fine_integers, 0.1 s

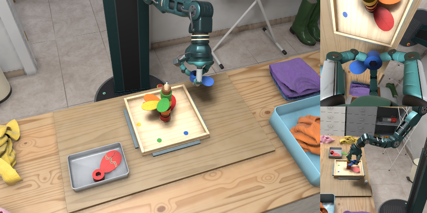R 556 187 176, 0 0 -100, -99 13 0, 32, tips 0 -25 136, 20 12 136, -21 12 136. Camera 1278 -95 966, -61 13 -78, 18 98 3
55645,18727,17634,-20692,23602,29,3150,0,-2480,13613,2033,1174,13568,-2068,1194,13573

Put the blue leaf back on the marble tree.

57412,15221,21510,-19845,24365,-29,1667,0,-2166,13461,1452,785,13278,-1545,809,13296
